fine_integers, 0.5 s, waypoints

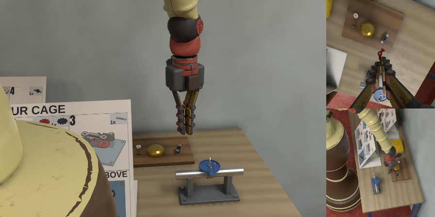R 592 -71 140, 2 1 -100, 77 -64 1, 3. Camera -101 -314 516, 84 37 -40, 40 -92 -2
59240,-7073,14033,28455,13248,292,258

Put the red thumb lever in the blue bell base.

46226,-14397,16524,30562,7184,16,0
